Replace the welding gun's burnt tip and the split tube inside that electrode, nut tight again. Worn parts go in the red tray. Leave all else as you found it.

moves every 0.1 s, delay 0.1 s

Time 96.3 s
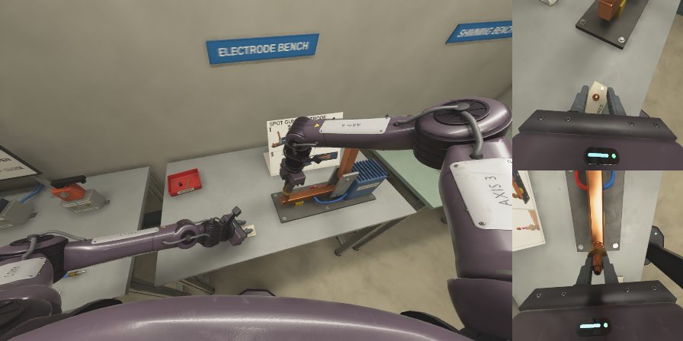C551 R535651348500600500529500404019e582545301 L493680319551577540562500421034e392595266 E502550

R502501496
R501501496
R500501496
hold
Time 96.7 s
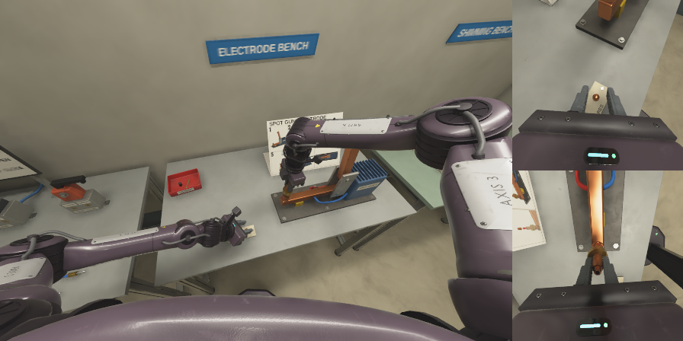C551 R535651348500600501529501404019e582545301 L493680318550577540562500421034e392595265 E502550

R499502495
R498502496
R498501497
hold
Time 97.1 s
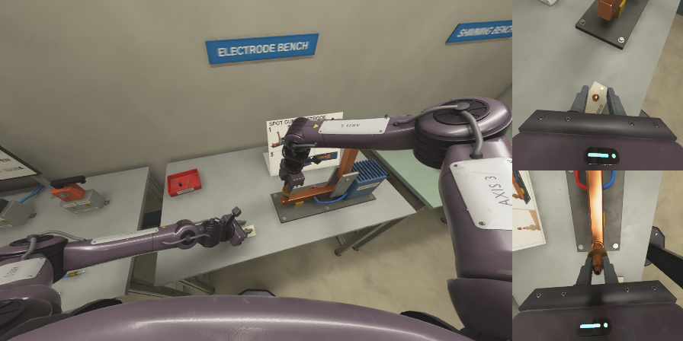C551 R535651348501600501529501404019e581545301 L493680318550577540562500421034e392595265 E502550

R499500498
R499500498
R500500498
R500500498500500500500
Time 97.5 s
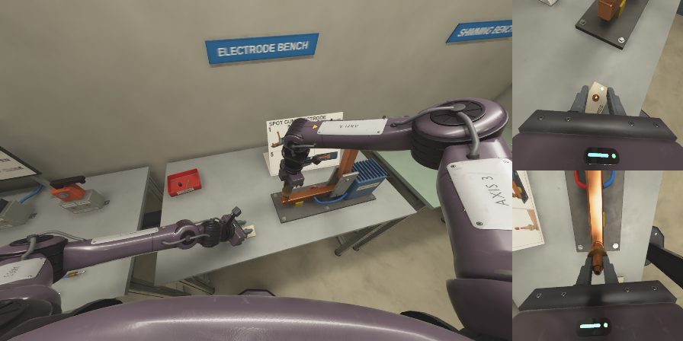C551 R534652348500600500529500404019e580545301 L493680318550577540562500421034e392595265 E502550

R500501498
R500501499500500499500
R500501499
R500501499501500500500
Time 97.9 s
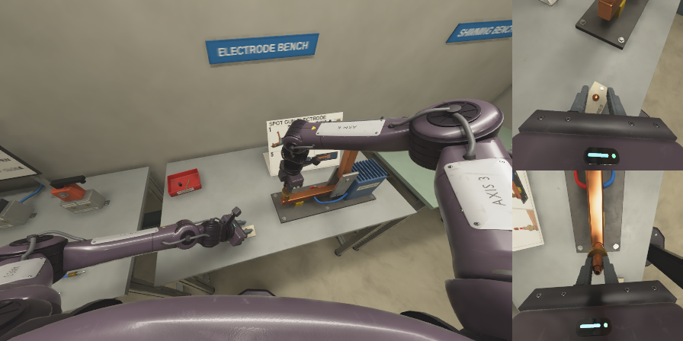C551 R534653348501600500529500404019e580546301 L493680318550577540562500421034e392595265 E502550

R501501499
R501501499
R501502499500500499500
R500502499
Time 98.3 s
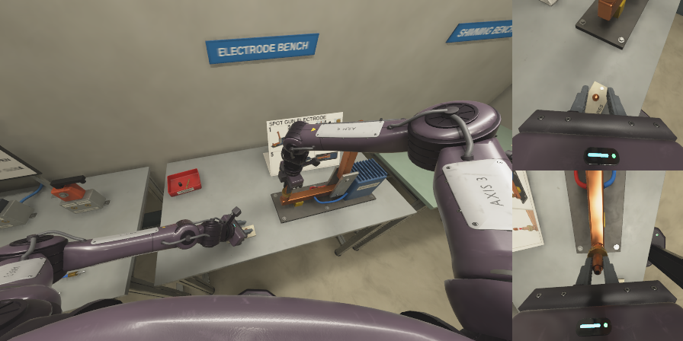C551 R535655348501600501529501404019e580546302 L493680318550577540562500421034e392595265 E502550

R500502498
R501502498
R501502498499500500500
R501502498
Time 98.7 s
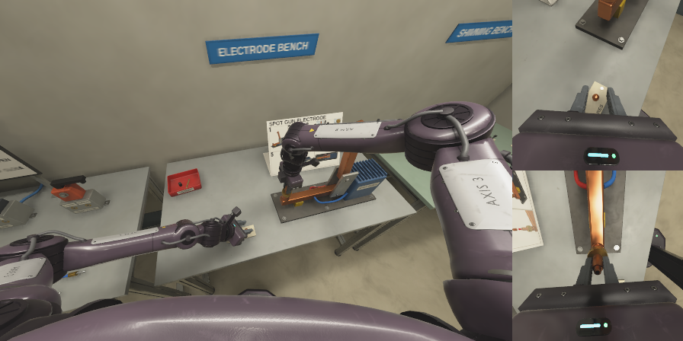C551 R535656348502600501529500404019e579547302 L493680319550577540562500421034e392595265 E502550

R500501499
R500501498
hold
R501502498
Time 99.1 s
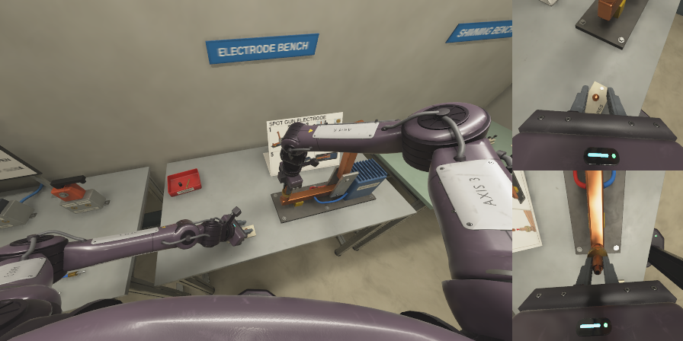C551 R535656348503600500529499404019e578547302 L493680319550577540562500421034e392595266 E502550

hold
hold
hold
R501499499
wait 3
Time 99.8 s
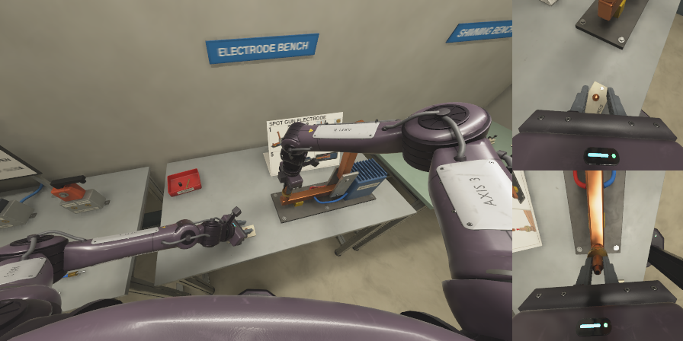C551 R535656348502600500529499404019e578547302 L493680319550577540562500421034e392595265 E502550

hold
R500499499501500500533
hold
hold
hold
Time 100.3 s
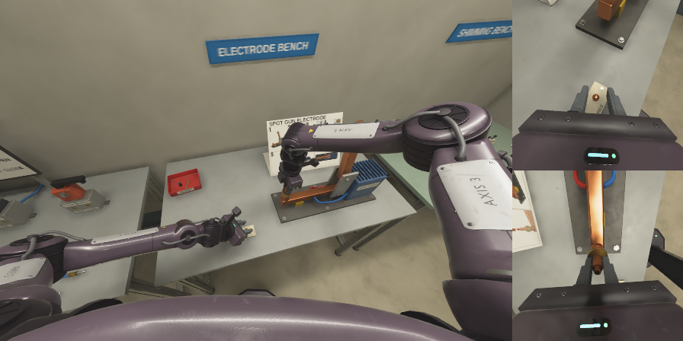C551 R535656348502600500529500404019e578547302 L493680318550577540562500421034e392595265 E502550

hold
hold
R501500498
hold
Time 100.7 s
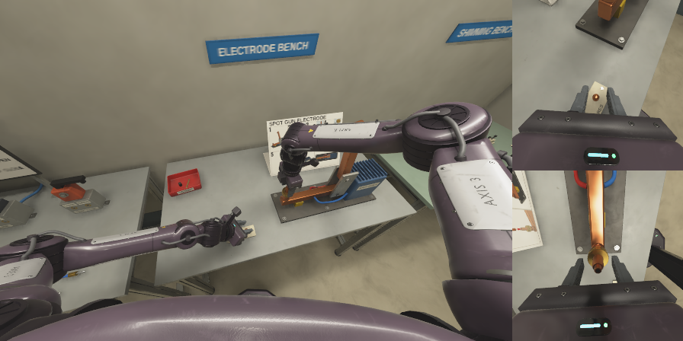C551 R535656348502600501529500404052e578547302 L493680318550577540562500421034e392595265 E502550

L501499499500500500496
R501501499500494501500 L500501499
R501504499500486501500 L500503499
R501508499500482501500 L501508499
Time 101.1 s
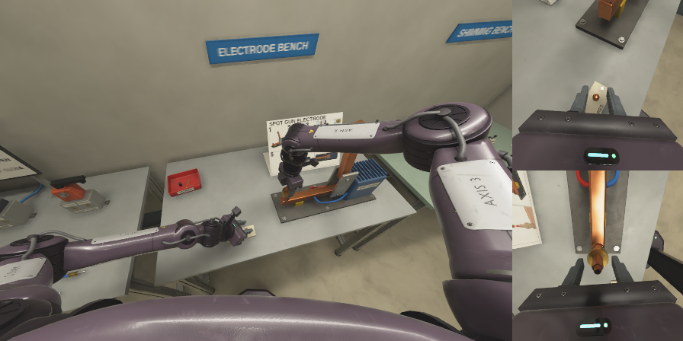C551 R535657348502600501535500406052e579547302 L493680319550577540562500421034e392595265 E502550

R501511499500481501500 L501512499
R501511499500481501500 L500514499
R500508498500482501500 L500514499
R500504498500487501500 L500511499
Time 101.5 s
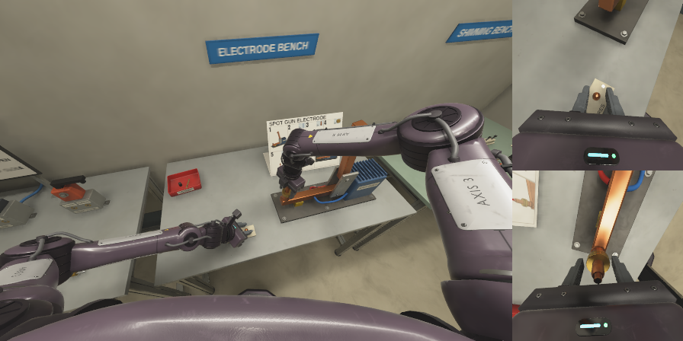C551 R535661348500600501561500420052e577548302 L493686319550577540562500421030e394597265 E502550

L500507499
hold
hold
R501499499500500500460 L500500499500500500470
R501499499500500500460
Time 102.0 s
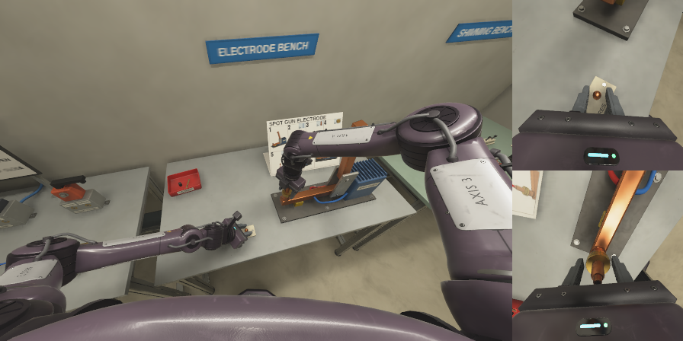C551 R535662348499600501567501426052e577548303 L493689319551577540562500421030e395599265 E502550

R501499499500500500460
L501499499
hold
R501500498500500500460
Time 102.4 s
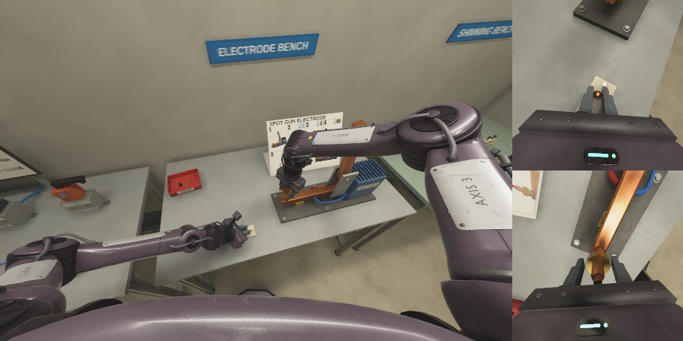C551 R535662348499600500567501426043e577548302 L493689319551577540562500421015e395599265 E502550

R500499499500500500490
R500499499500500500490
R500499499500500500490
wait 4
R500500499 L500497499
R500500499500504500500 L500493499
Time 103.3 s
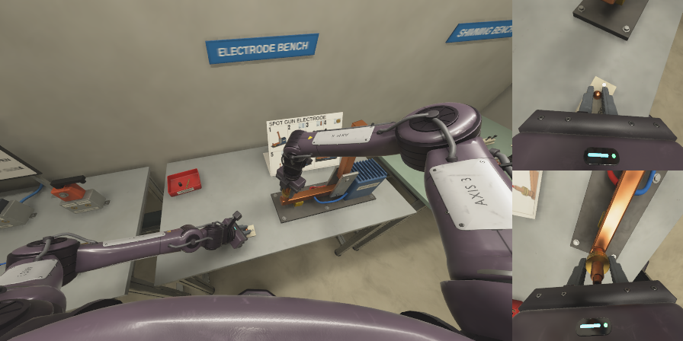C551 R535662348499600500567500426040e577548303 L493689319551577540562500421015e395599266 E502550

R500501499500523500500 L500487499
R500501499500544500500 L500483499
R500501499501554500500 L500480499
R500501499501556500500 L500477499
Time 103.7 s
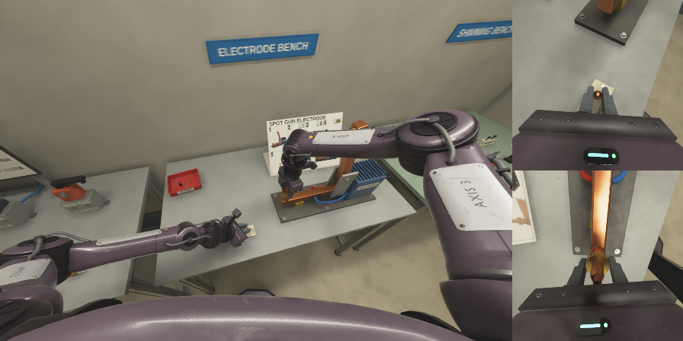C551 R535662348500600500538500408040e578551303 L493684319551577540562500421015e393597266 E502550

R500501499501555501500 L498474498500501500500
R500501499501555501500 L498472496500502500500
R501501498501556500500 L497470496500503500500
R501501498500556500500 L497469496
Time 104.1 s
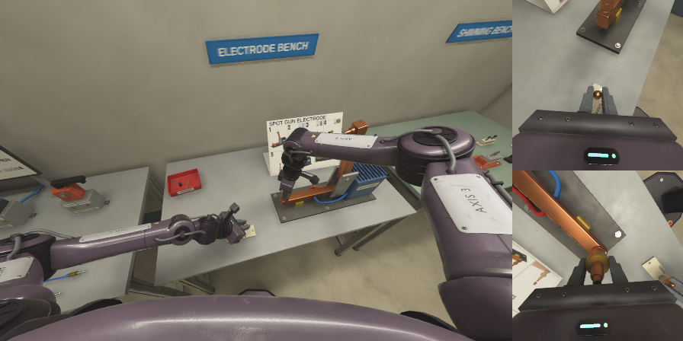C551 R535662348500600500448500415040e581557301 L492671318551577539560500420015e389592265 E502550

R500501498500555500500 L497470496500502500500
R500501498501555500500 L498474496500503500500
R500501498501555500500 L499480497
R500501498500555500500 L499487497
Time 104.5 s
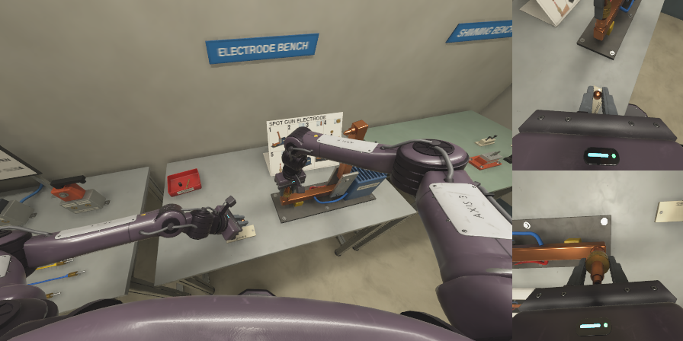C551 R535662348501600500402501481040e583564300 L491659317553577537557500418015e385586264 E502550

R500501498500556501500e498511499 L499494498
R500501497500556501500 L500498499
R500501498500555500500e497508499
R499501498500555500500e496505500
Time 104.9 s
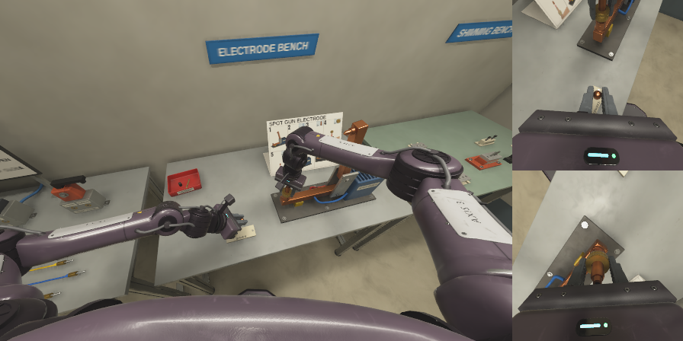C551 R535662348501600499421501561040e584569299 L490657316553577537557500418015e384584264 E502550

R499501498500555500500e497501500
R499501498501555500500e497501501
R499501498501555500500e499500500
R499501498501555501500
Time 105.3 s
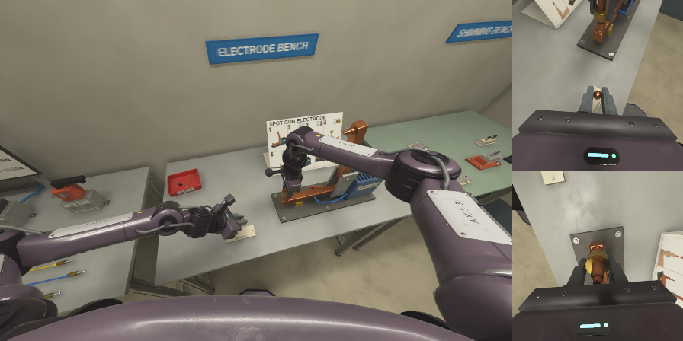C551 R535662348501600499492501600040e583569299 L490657316553577537557500418015e384584264 E502550

R499501498501555501500e499502500
R499501498501555500500
R499501498501555500500e498500501
R499501499501555500500
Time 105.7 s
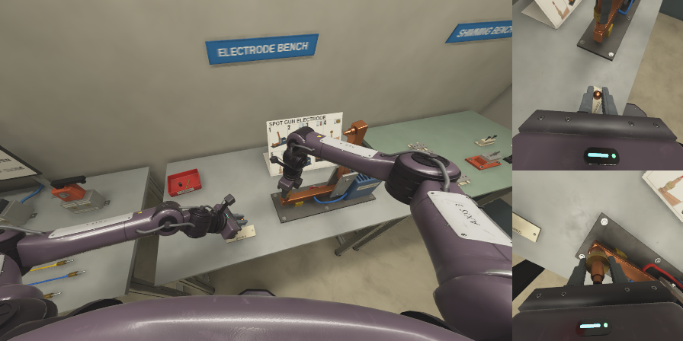C551 R535662348500600499569501573040e584570299 L490657316553577537557500418015e384584264 E502550

R499501499500555500500e498504499
R499501499500555500500e498499500
R499501499501555500500
R499501499501551500512
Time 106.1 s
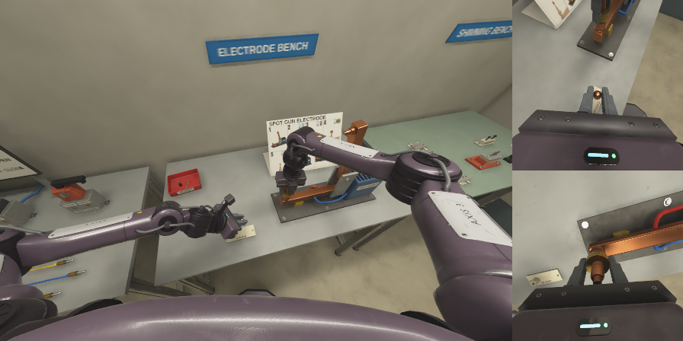C551 R535662348500600500600500498040e584570299 L490657316553577537557500418015e384584264 E502550

R500501499500532500500
hold
hold
hold
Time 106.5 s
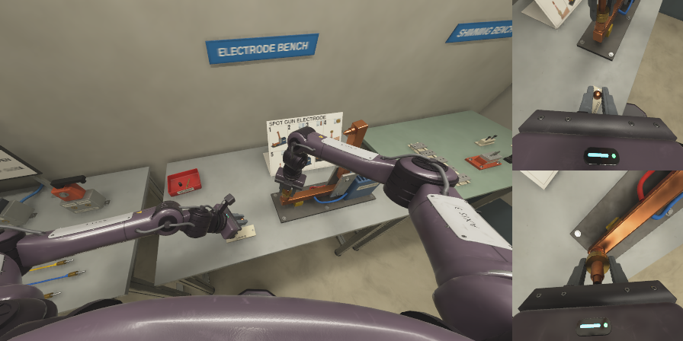C551 R535662348500600500592500460041e584573298 L490657316553577537557500418015e384584264 E502550

hold
hold
hold
hold
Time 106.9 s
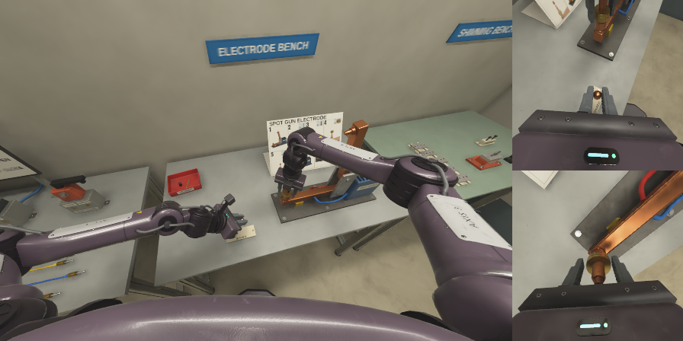C551 R535663348500600500592500460052e584573297 L490657316553577537557500418015e384584264 E502550

hold
R500499498
hold
hold
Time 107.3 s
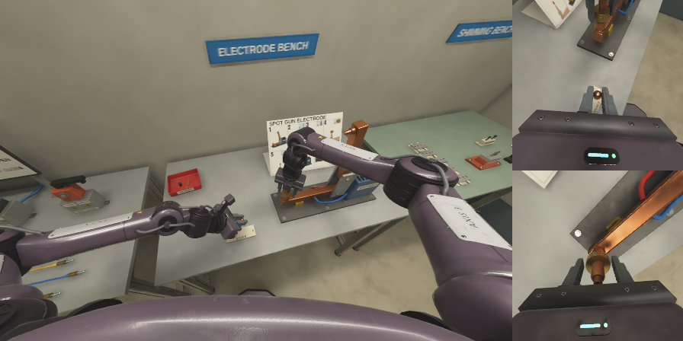C551 R535663348500600500592500460052e584573298 L490657316553577537557500418015e384584264 E502550

hold
R501499498500477500500
R501499498500454500500e497489504
R501499499500446500500
R501499499500445500500
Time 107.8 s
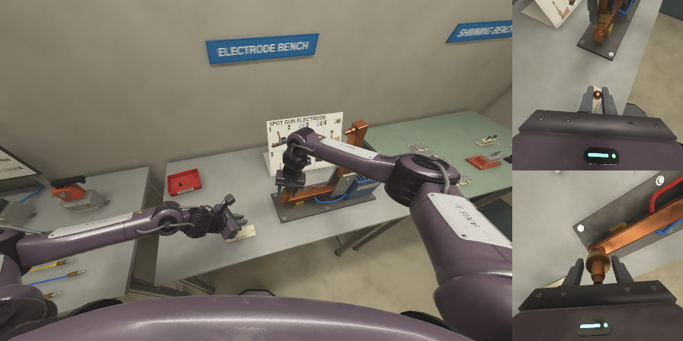C551 R535663348500600500600500493052e584571298 L490657316553577537557500418015e384584264 E502550

R500499499500445500500
R500499499500445500500e495486504
R500499499500445500500
R501499499500445500500
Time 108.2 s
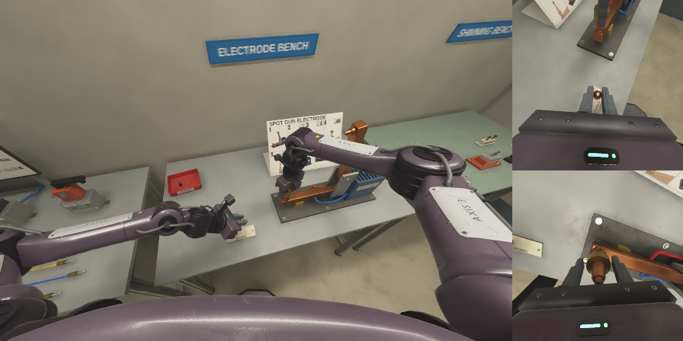C551 R535663348500600499572501570052e584566300 L490657316553577537557500418015e384584264 E502550

R501499499500446500500
R501499498500446500500
R501499498500445500500e491484505
R501499499500445499500
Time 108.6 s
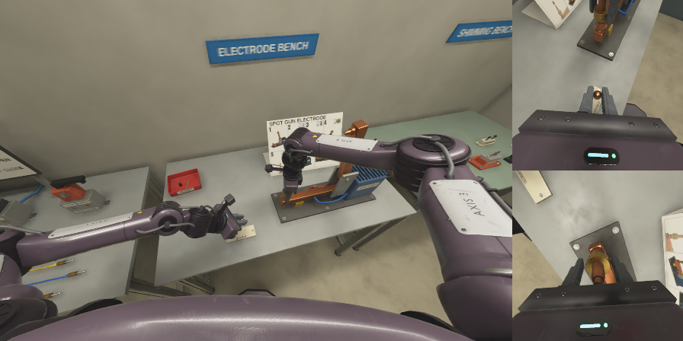C551 R535663348500600499497501600052e582561301 L490657316553577537557500418015e384584264 E502550

R501498500500445500500
R501499498500445500500
R501499498500445500500
R500499499500446500500
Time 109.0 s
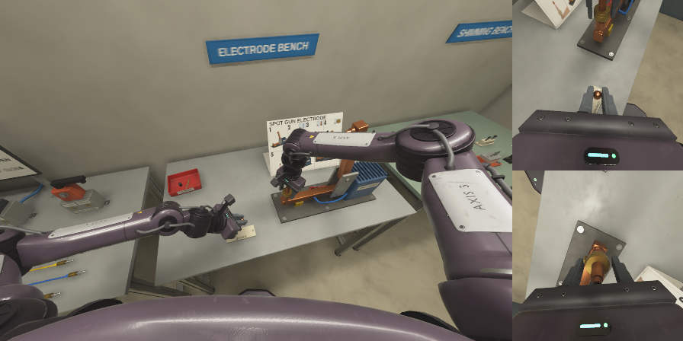C551 R535663348501600499423501564052e579554302 L490657316553577537557500418015e384584264 E502550

R501499499500446500500e495495502
R501499499500445500500e499501501
R501500499500445500500e500503501
R501500499500445500500e500503501
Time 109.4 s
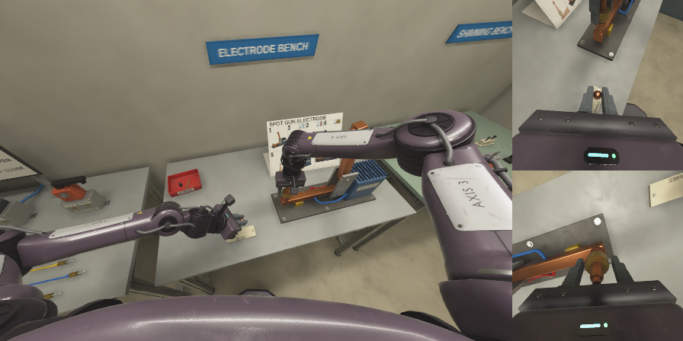C551 R535663348501600500401501486052e578551303 L490657316553577537557500418015e384584264 E502550

R501499499500445500500e499501501
R501499498500445500500e499499501
R500500498500445500500e499502501
R500500498500445500500e500503501
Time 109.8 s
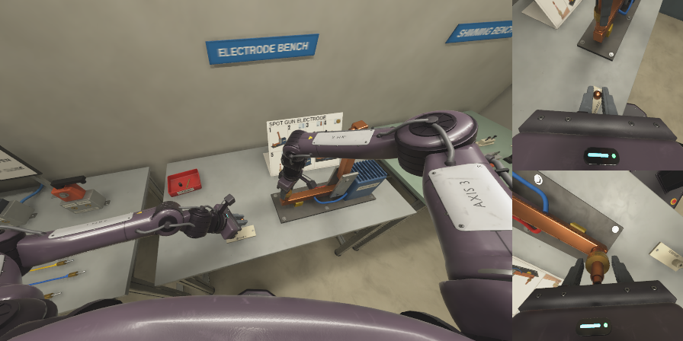C551 R535663348500600500444500417052e578551302 L490657316553577537557500418015e384584264 E502550

R501499499500446500500e498499501
R501499499500445500460e497499501
R501499499500445499460
R500499499500449500460
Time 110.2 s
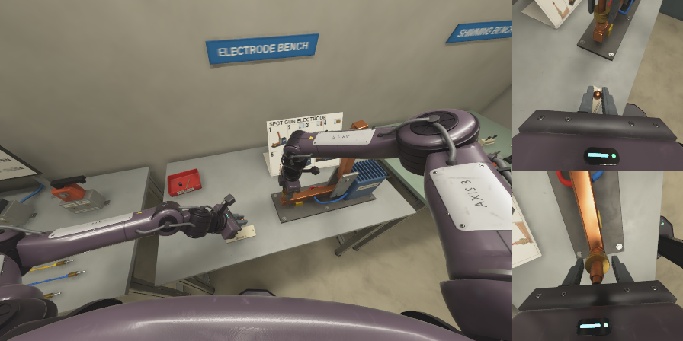C551 R535663348500600500524500403052e578550302 L490657316553577537557500418015e384584264 E502550

R500499499500468500500
R501499499500489500460
R501499499500499500490
R501499499500501500490
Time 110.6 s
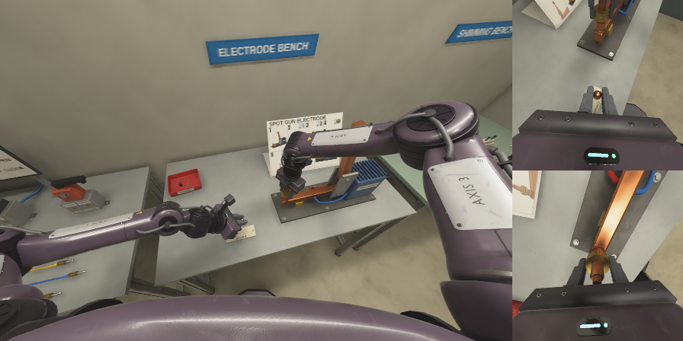C551 R535663348500600500567500426041e576547303 L490657316553576537557500418015e384584264 E502550

R501499499500500500490
hold
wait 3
R501499499501524500500
R501499499501547500500
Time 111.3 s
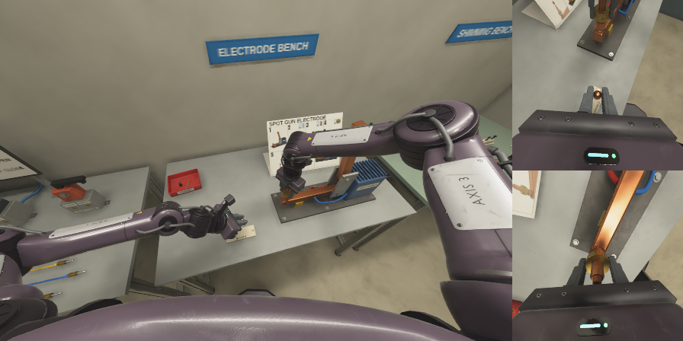C551 R535663348500600500564500423041e576547303 L490657316553577537557500418015e384584264 E502550

R501499499500554501500
R501499499500554501500
R501499498501555500500
R501499498501555500500
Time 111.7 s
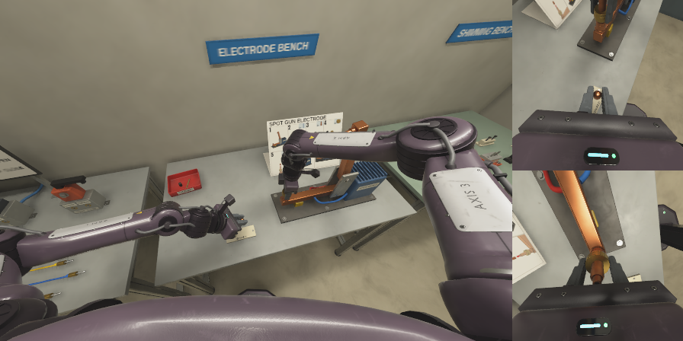C551 R535663348500600500487500401041e580553302 L490657316553577537557500418015e384584264 E502550

R501500498501555500500
R501500497501555500500
R501500497501555500500
R501500497501555500500
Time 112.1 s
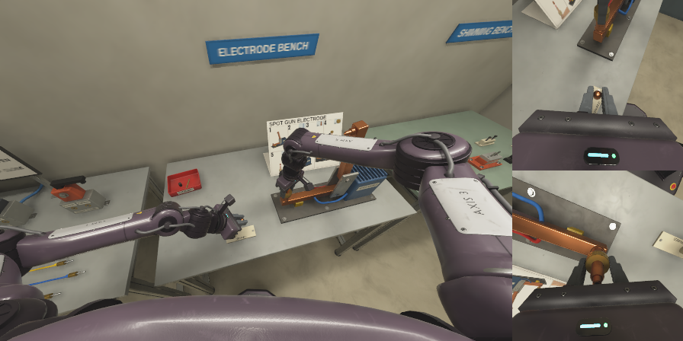C551 R535663348501600500417500444041e582560301 L490657316553577537557500418015e384584263 E502550

R500500497501555500500
R500500496500555500500
R500500496500554500500
R500500496500554500500
